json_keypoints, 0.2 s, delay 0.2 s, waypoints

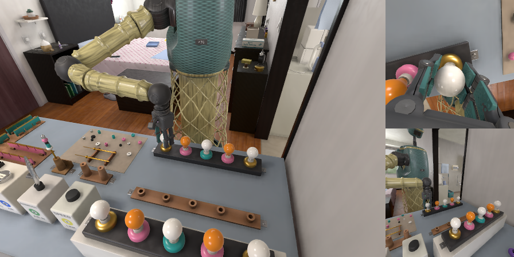R 579 -173 78, 0 0 -100, -72 -69 0, 41. Camera 1251 -50 656, -79 0 -61, 1 100 -1
{"arm": {"points": [578.7, -172.6, 198.1, 600.9, -151.5, 78.1, 556.7, -193.7, 78.0]}}

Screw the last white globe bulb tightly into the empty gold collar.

{"arm": {"points": [577.9, -172.4, 197.3, 616.1, -135.9, 77.7, 540.9, -207.3, 76.9]}}
